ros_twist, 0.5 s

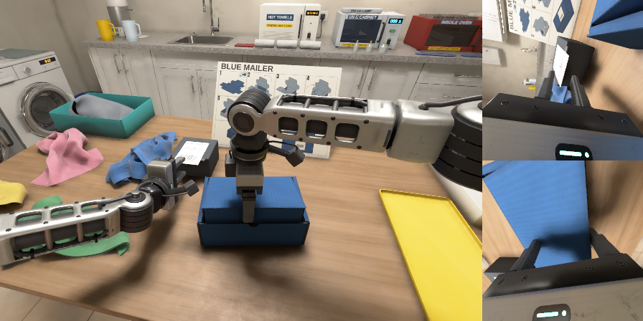R 486 -13 903, 7 1 -100, -100 -1 -7, 92. L 615 164 887, 96 -16 -25, -24 4 -97, 32. Base. Camera 126 0 1270, 80 0 -59, 0 -100 0

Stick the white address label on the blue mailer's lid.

right_twist: {linear: {x: 0.000, y: 0.000, z: 0.000}, angular: {x: 0.00, y: 0.00, z: 0.00}}
right_gripper: {position: 0.090}
left_twist: {linear: {x: 0.068, y: -0.011, z: -0.016}, angular: {x: 0.00, y: 0.00, z: 0.00}}
left_gripper: {position: 0.026}
cmd_vel: {linear: {x: 0.000, y: 0.000}, angular: {z: 0.000}}
